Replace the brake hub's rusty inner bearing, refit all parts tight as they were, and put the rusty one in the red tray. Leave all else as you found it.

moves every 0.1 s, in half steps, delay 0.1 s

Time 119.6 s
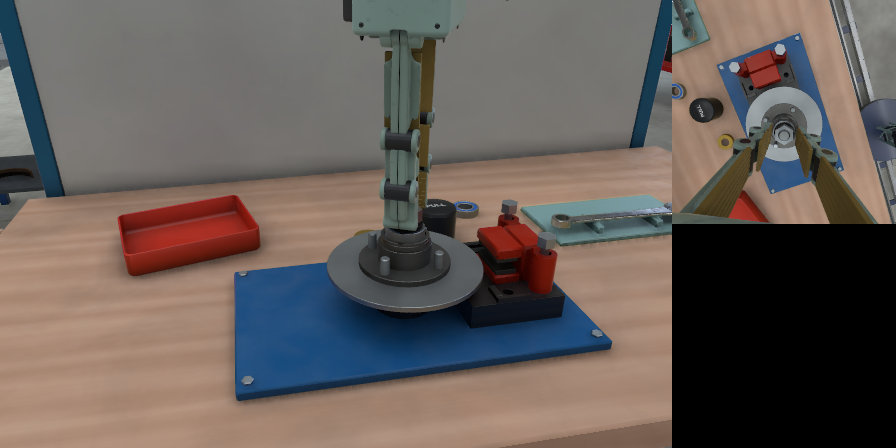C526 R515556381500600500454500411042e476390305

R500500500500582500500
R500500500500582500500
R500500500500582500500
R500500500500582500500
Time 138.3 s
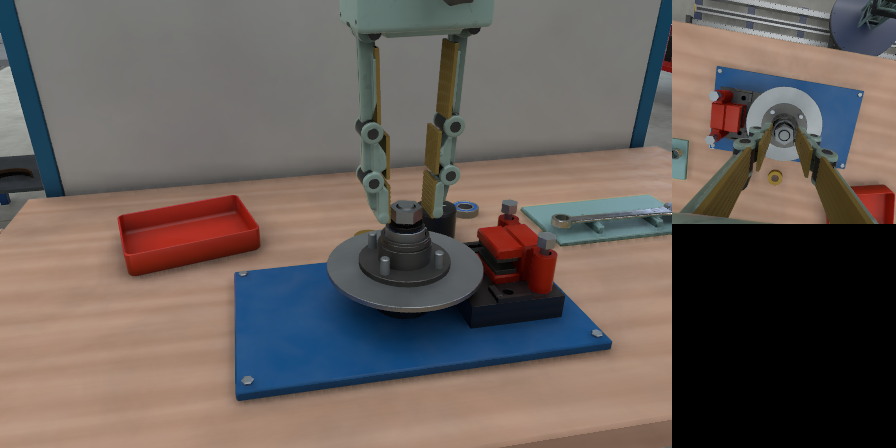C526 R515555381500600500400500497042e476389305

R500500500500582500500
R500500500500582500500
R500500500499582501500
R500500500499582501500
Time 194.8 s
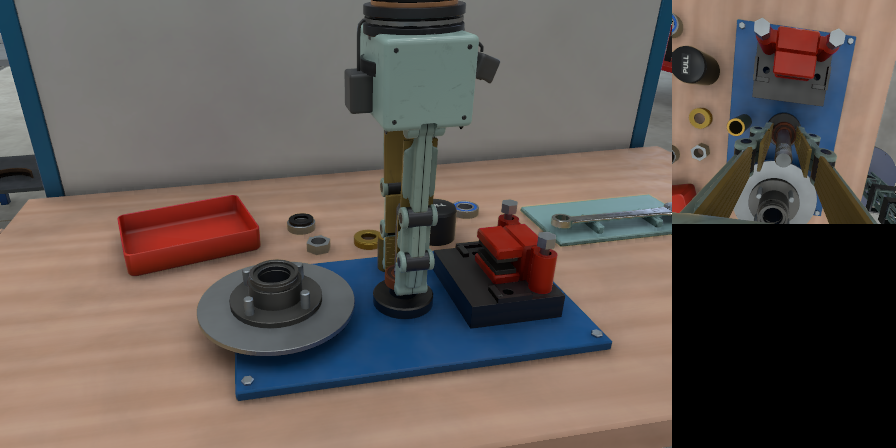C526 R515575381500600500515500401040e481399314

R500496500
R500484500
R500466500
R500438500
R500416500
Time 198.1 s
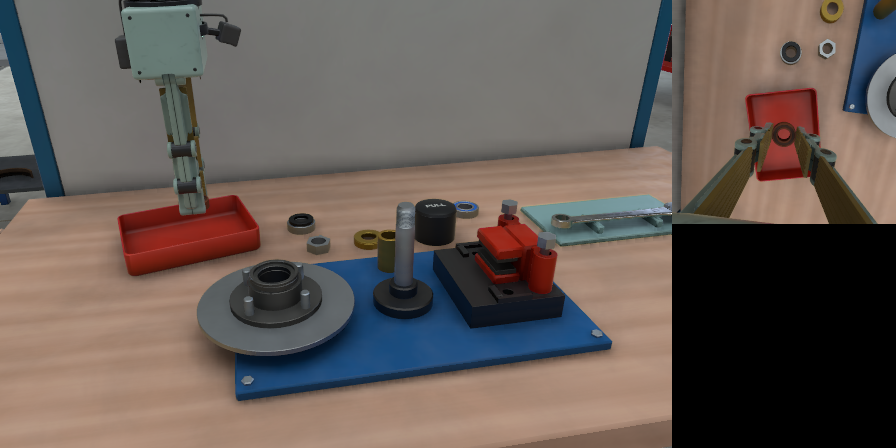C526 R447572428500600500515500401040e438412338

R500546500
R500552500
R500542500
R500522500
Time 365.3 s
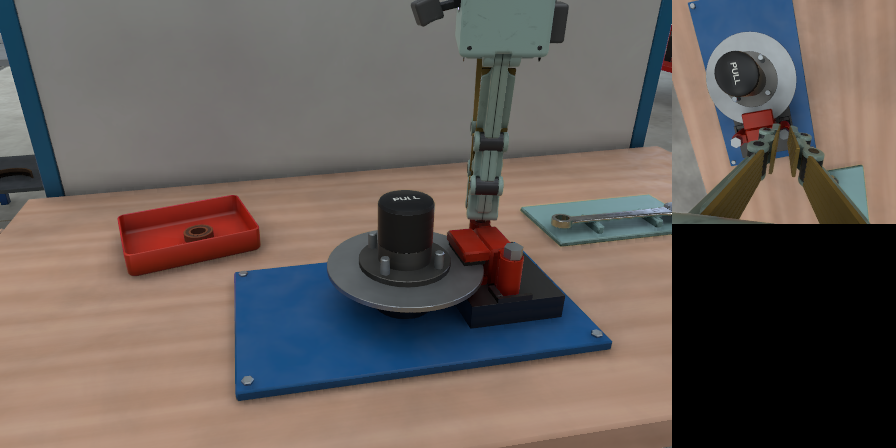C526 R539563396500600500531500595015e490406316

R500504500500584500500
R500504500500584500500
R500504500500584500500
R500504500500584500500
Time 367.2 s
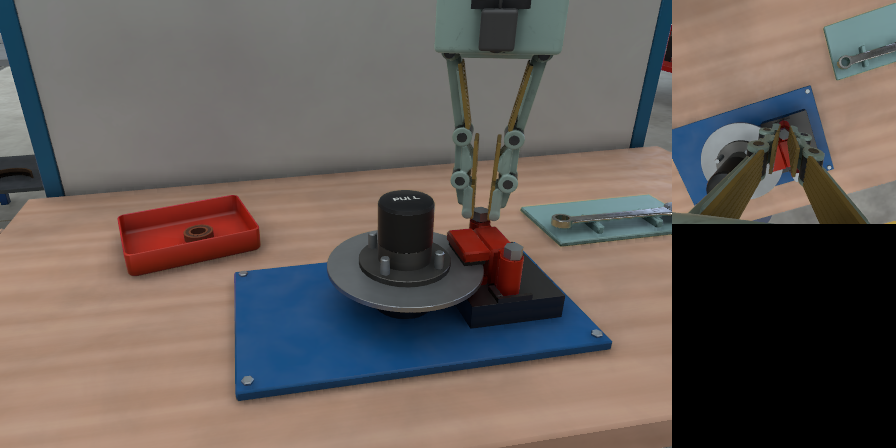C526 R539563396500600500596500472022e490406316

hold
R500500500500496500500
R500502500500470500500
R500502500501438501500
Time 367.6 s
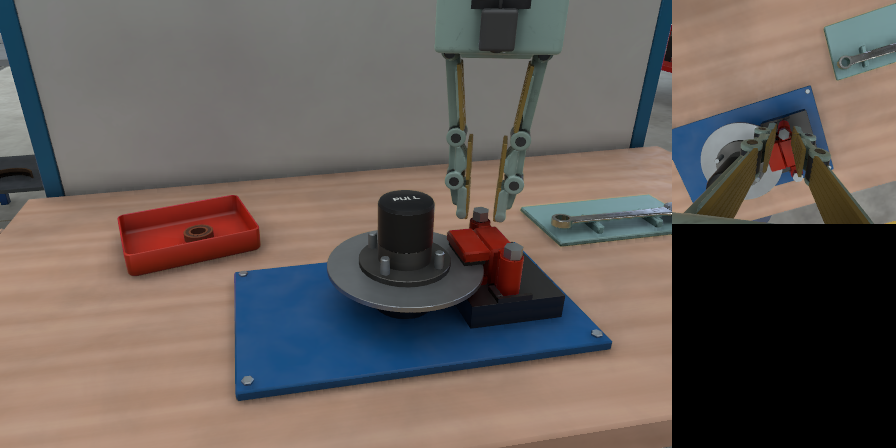C526 R539563396500600500597500476028e490406316

R500502500501420501500
R500502500500418500500
R500502500500418500500
R500500500500416500500
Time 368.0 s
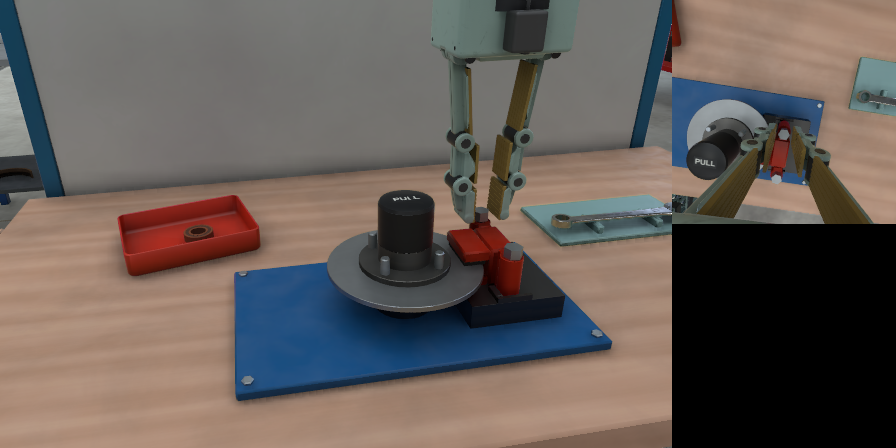C526 R538564396500600500594500533028e491406316

R500498500500418500500
R500500500500418500500
R500502500500418500500
R500500500500418500500
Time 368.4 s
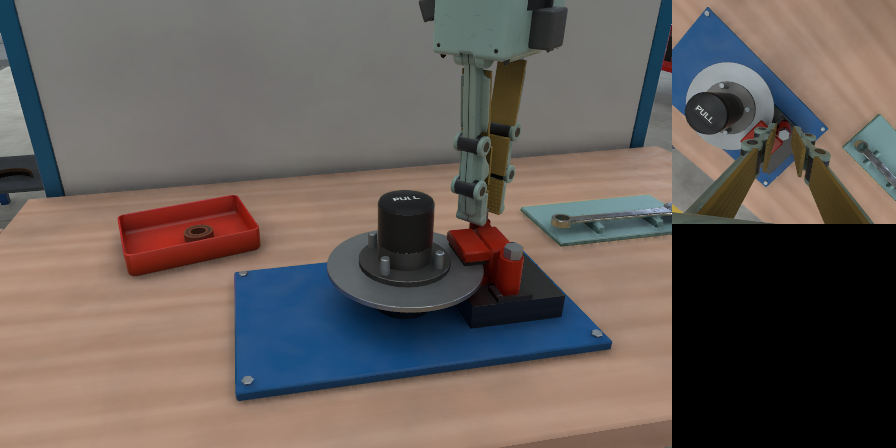C526 R539564396500600500557500582028e491406316

R500500500500418500500
R500500500500418500500
R500500500500418500500
R500500500500418500500
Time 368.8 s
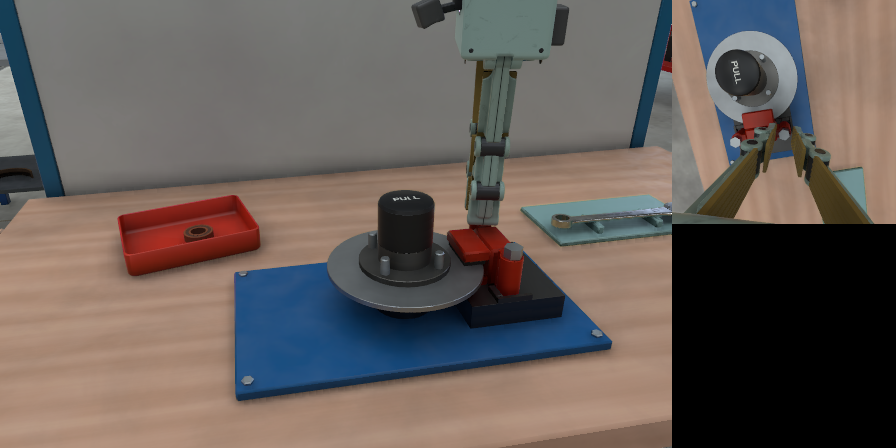C526 R539564396500600500499500600028e491406316

R500500500500418500500
R500500500500418500500
R500500500500418500500
R500500500500418500500
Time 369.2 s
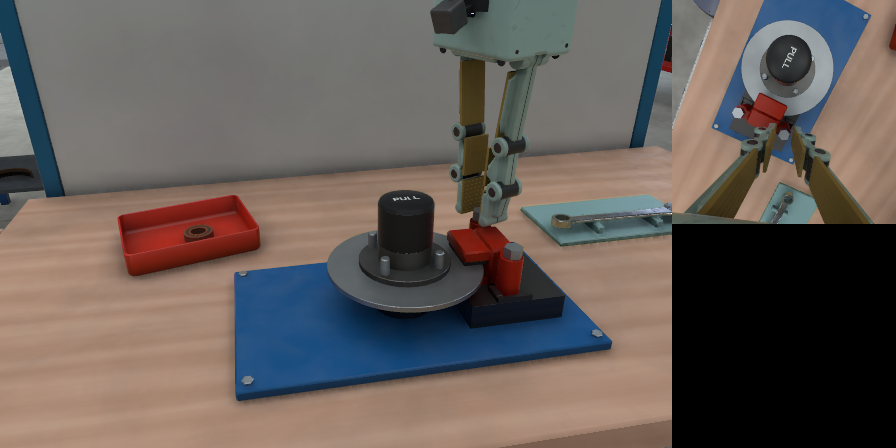C526 R539564396500600500441500581028e491406316

R500500500500418500500
R500500500500418500500
R500500500500418500500
R500500500500418500500
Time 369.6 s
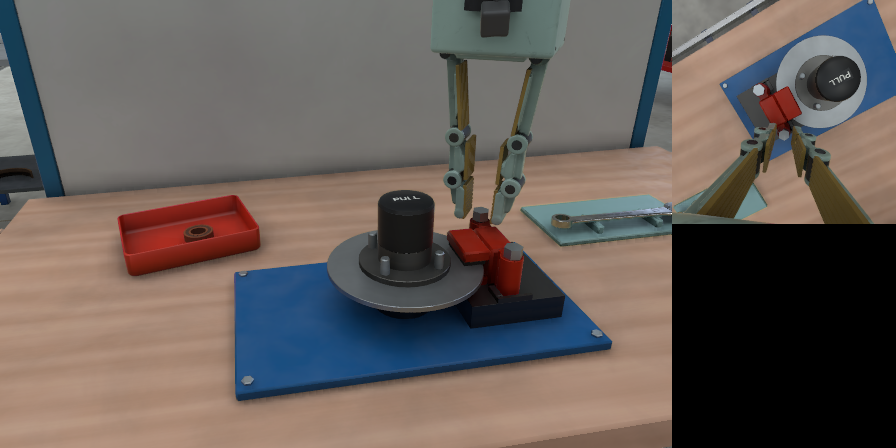C526 R539564396500600500405500532028e491406316

R500500500500418500500
R500500500500418500500
R500500500500418500500
R500500500500418500500
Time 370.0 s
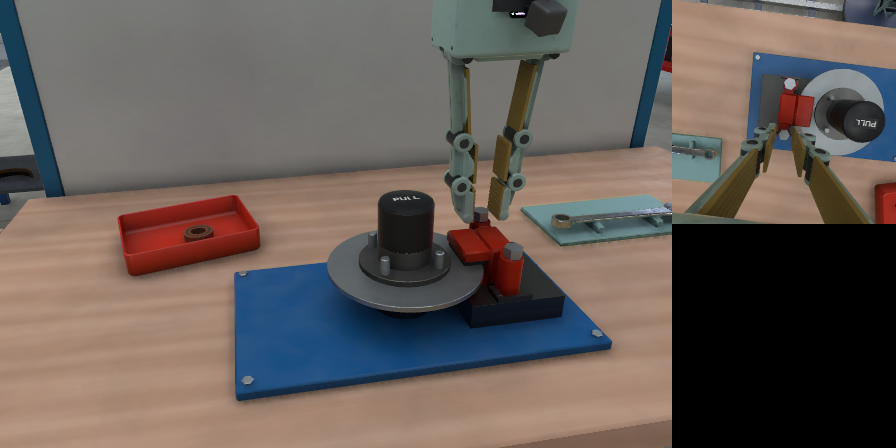C526 R539564396500600500404500471028e491406316

R500500500500418500500
R500500500500418500500
R500500500500418500500
R500500500500418500500
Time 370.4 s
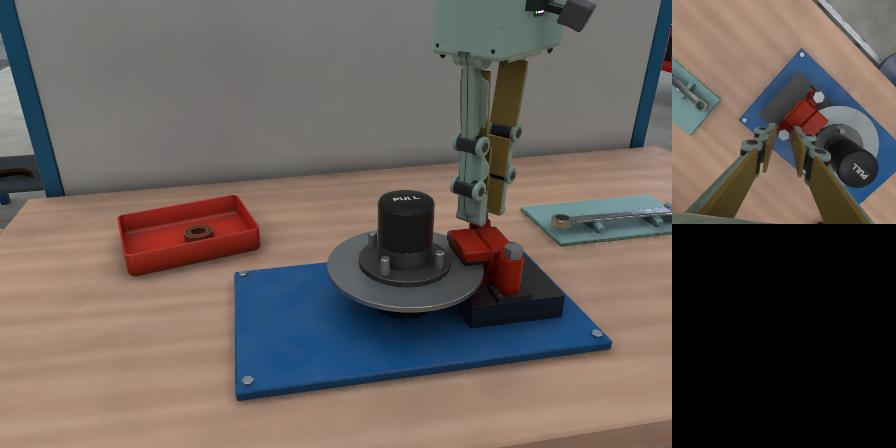C526 R539564396500600500439500421028e491406316

R500500500500418500500
R500500500500418500500
R500500500500418500500
R500500500500426500500
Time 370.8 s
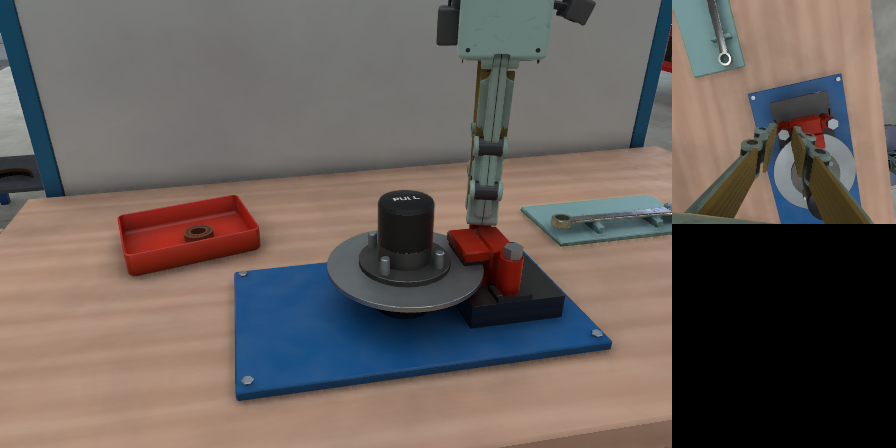C526 R539564396500600500496500400028e490406316

R500500500500456500500
hold
R500500500500498500500
hold
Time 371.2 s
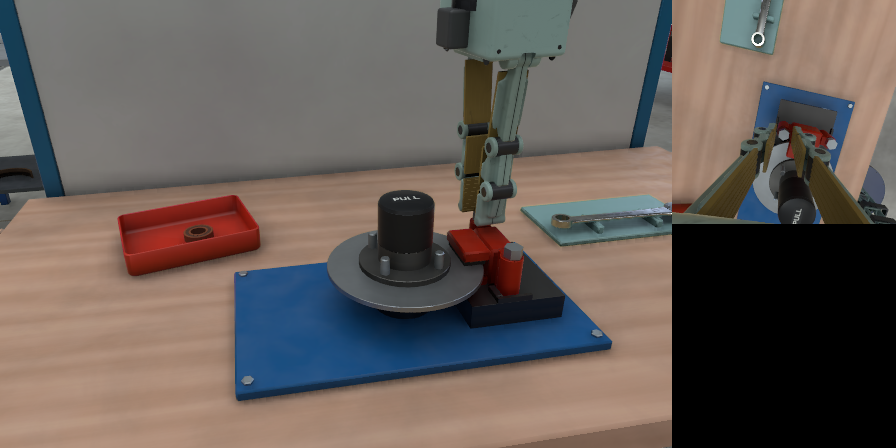C526 R539564396500600500524500403028e490406316

hold
R500500500500502500472
hold
hold
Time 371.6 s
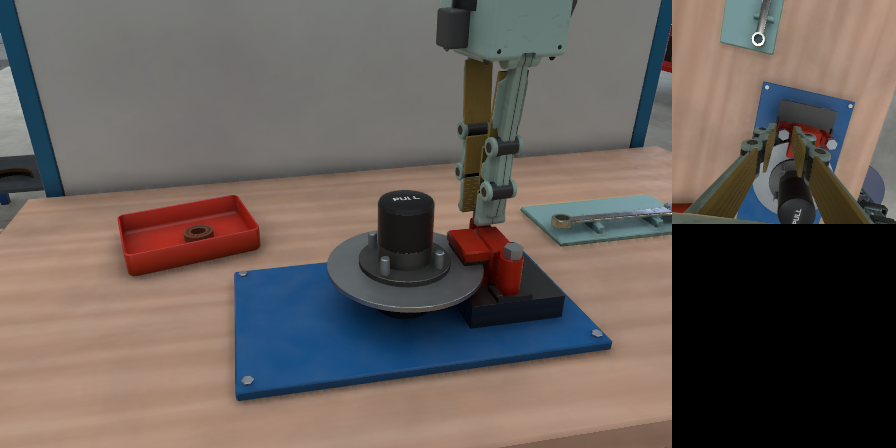C526 R539564396500600500524500403026e490406316

hold
hold
hold
hold
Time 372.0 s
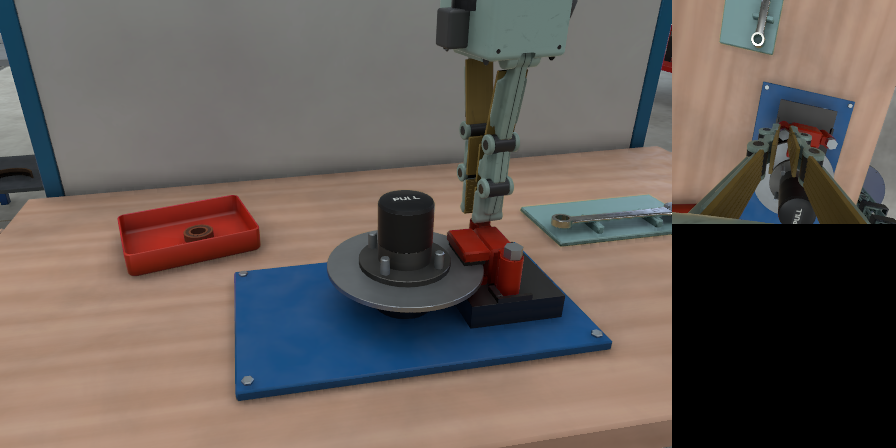C526 R539564396500600500523500403015e490406316

hold
R500500500501508501500
R500500500500538500500
R500500500500566500500
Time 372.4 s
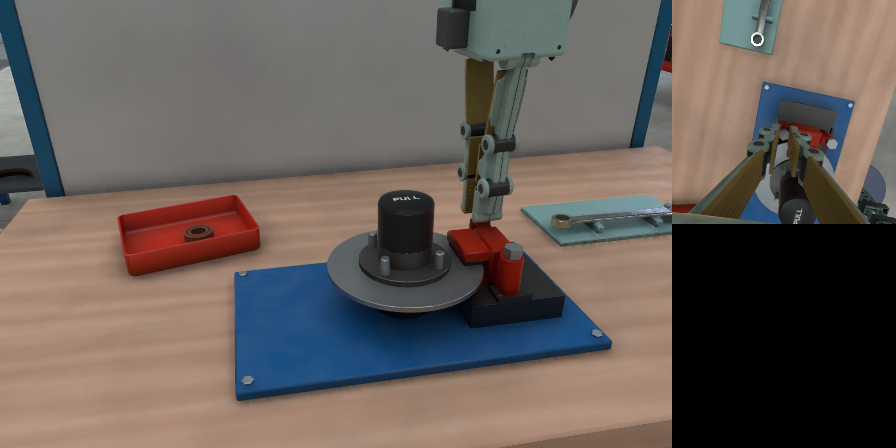C526 R539564396500600500518500402015e490407316

R500500500501580501500
R500500500500582500500
R500500500500582500500
R500500500501582499500
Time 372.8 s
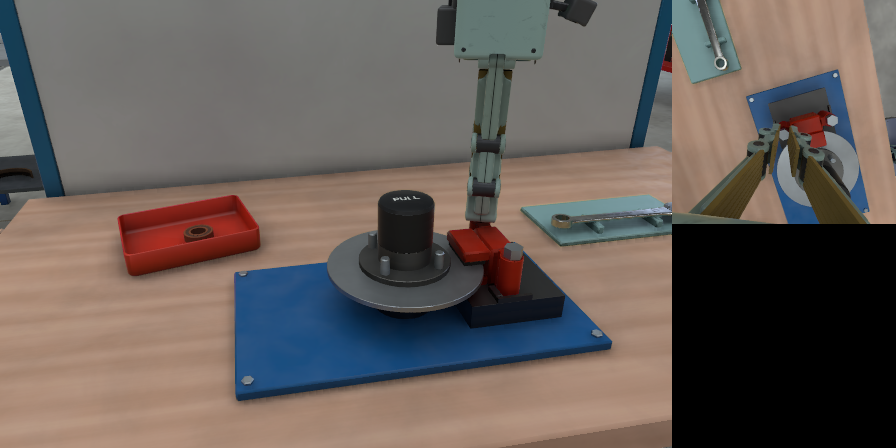C526 R539564396500600499460499408015e491407316

R500500500500582500500
R500500500500582500500
R500500500501582499500
R500500500500582500500
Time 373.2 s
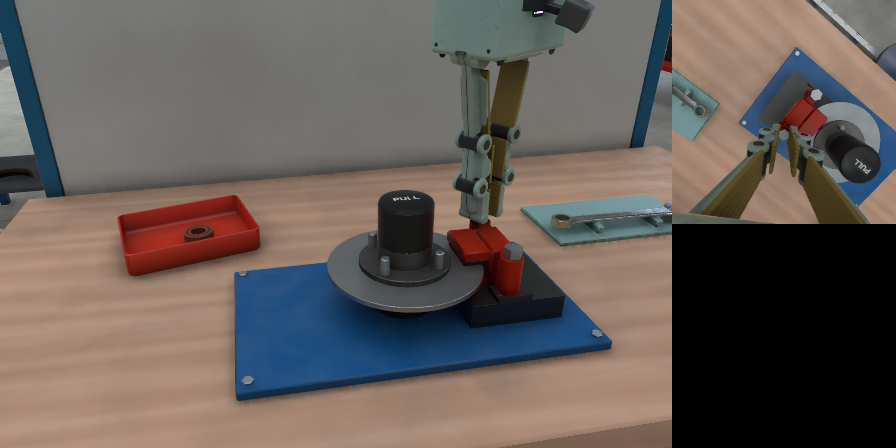C526 R539564396500600500414500449015e491407316

R500500500500582500500
R500500500501582499500
R500500500500584500500
R500500500500584500500
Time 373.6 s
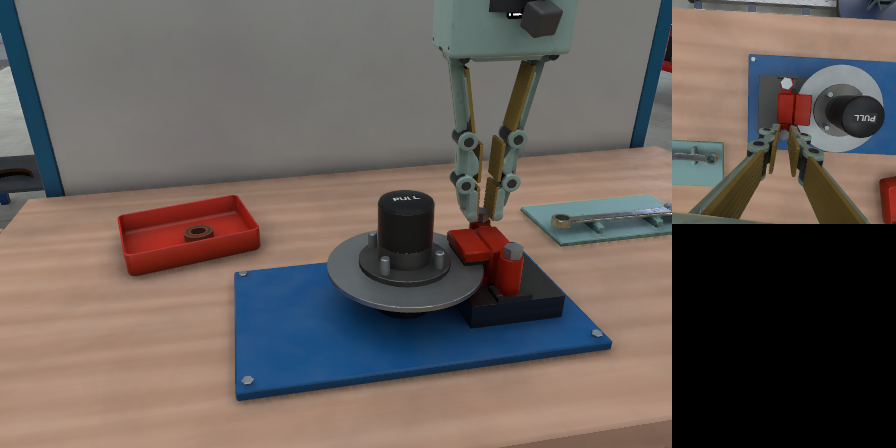C526 R539564396500600500400500508015e491407316

R500500500499582499500
R500500500499582499500
R500500500500582500500
R500500500500582500500
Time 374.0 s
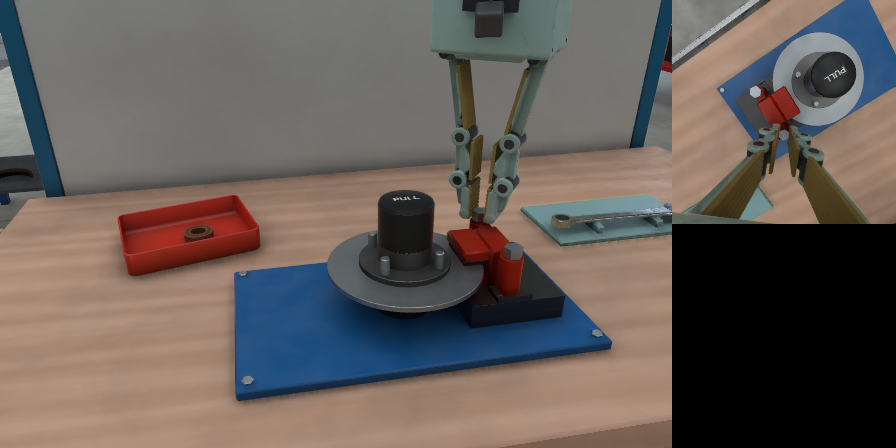C526 R539564396500600500424500565015e491406316

R500500500499582499500
R500500500499582499500
R500500500500582500500
R500500500500582500500
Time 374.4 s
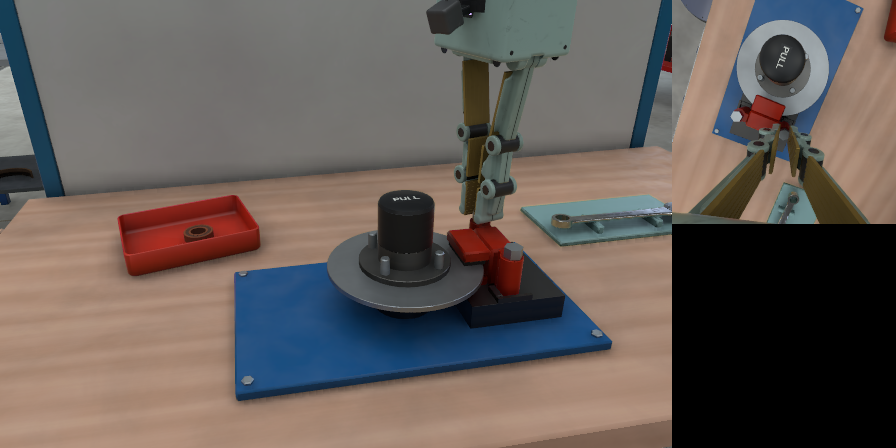C526 R539564396500600500476500597015e491406316

R500500500499582499500
R500500500499582501500
R500500500500582500500
R500500500499582501500
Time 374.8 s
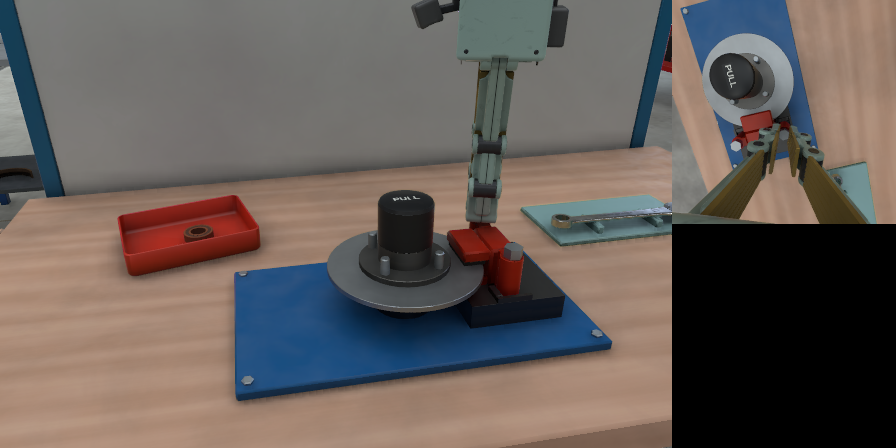C526 R539564396500600500537500593015e490406316

R500500500499582501500
R500500500500582500500
R500500500499582501500
R500500500499582501500
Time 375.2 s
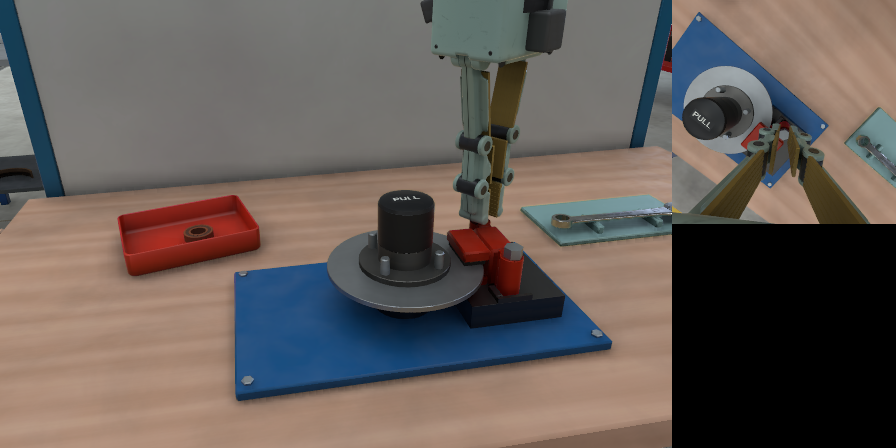C526 R539564396500600500584500555015e490406316

R500500500500582500500
R500500500499582501500
R500500500499582501500
R500500500500570500500
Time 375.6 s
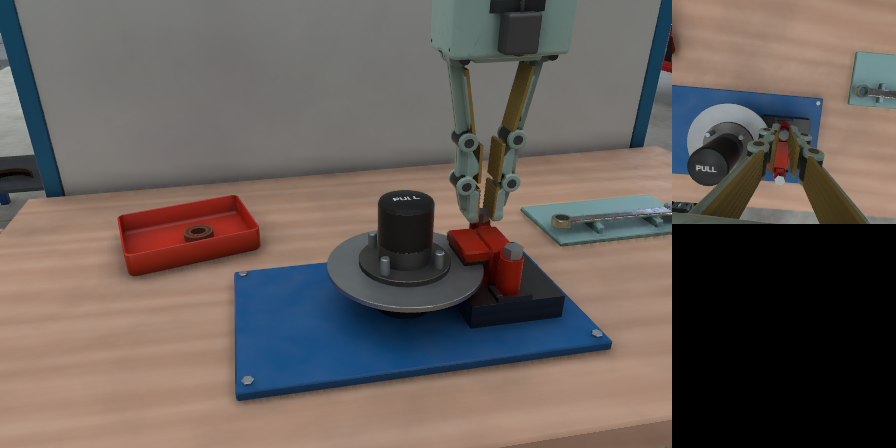C526 R539564396500600500600500496015e490406316

R500500500500538500500
hold
hold
R500500500500500500513
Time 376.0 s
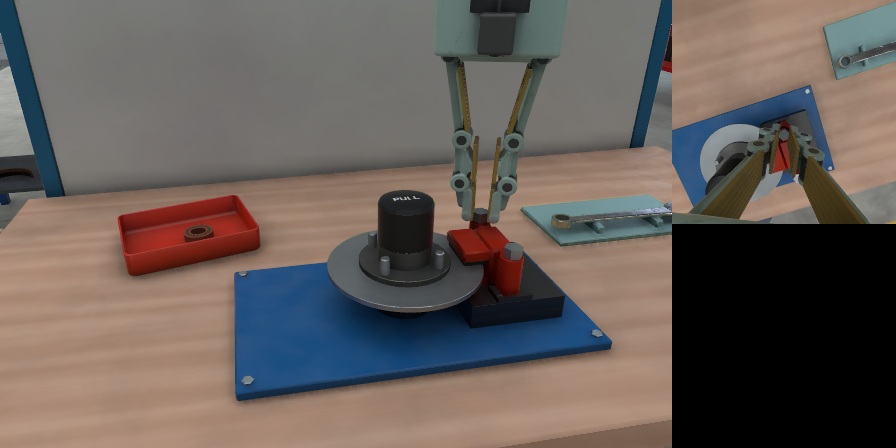C526 R539564396500600500596500471015e490406316

hold
hold
hold
R500500500500498500500
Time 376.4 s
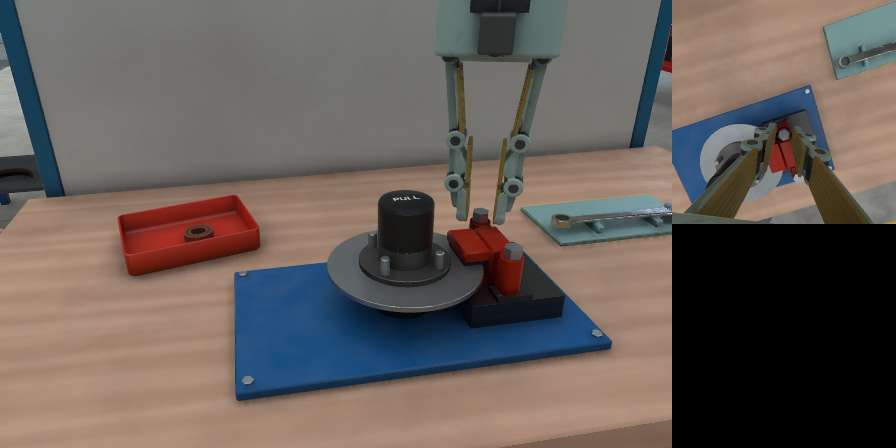C526 R539564396501600500596499471028e490406316

R500500500500472500500
R500500500499438501500
R500500500499422501500
R500500500500418500500
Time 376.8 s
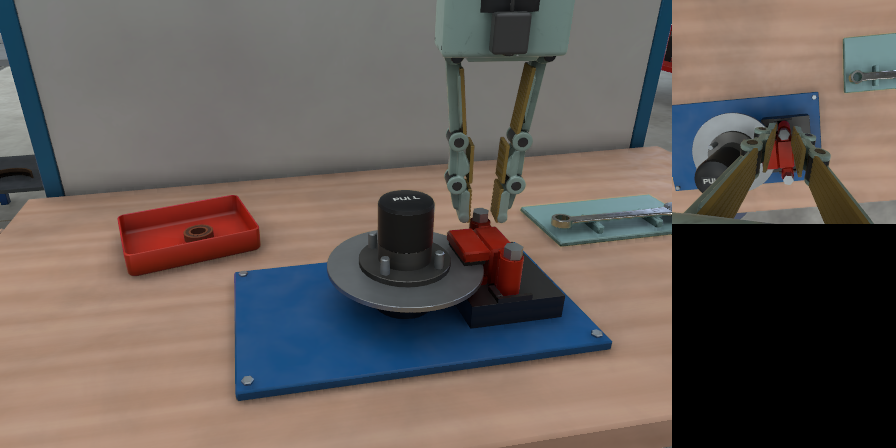C526 R539564396500600499600500508028e491407316

R500500500501418501500
R500500500500418500500
R500502500500418500500
R500500500500418500500
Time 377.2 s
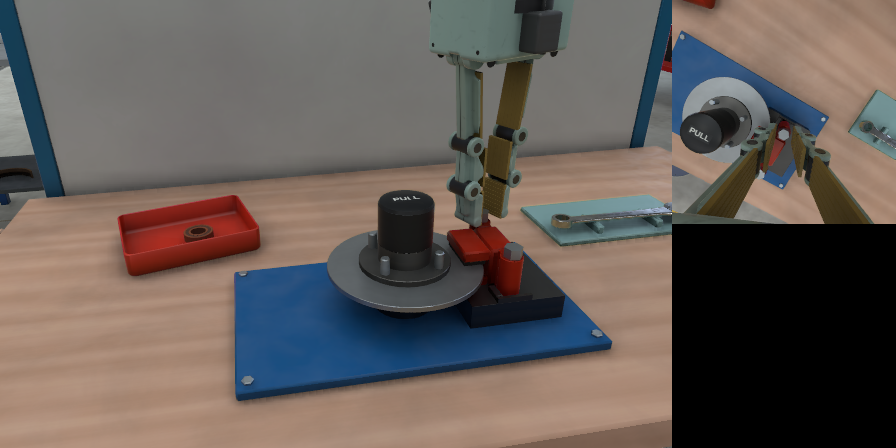C526 R538564396500600500576500565028e490407316

R500500500500418500500
R500500500500418500500
R500498500500418500500
R500500500500418500500
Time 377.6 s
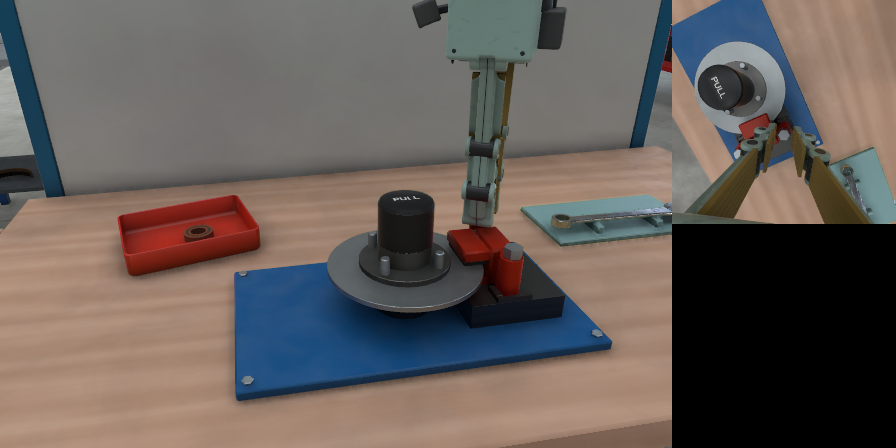C526 R539564396500600500525500597028e490406316

R500500500500418500500
R500500500500418500500
R500500500500418500500
R500500500500418500500
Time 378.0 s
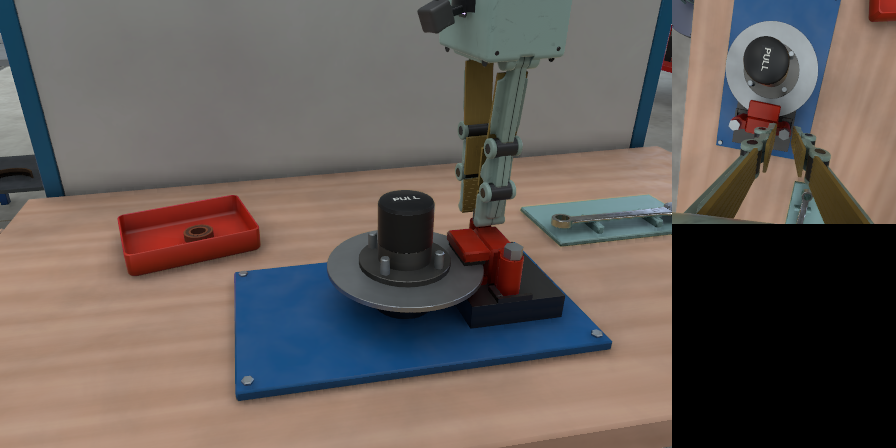C526 R539564396500600500464500593028e490406316

R500500500500418500500
R500500500500418500500
R500500500500418500500
R500500500500418500500
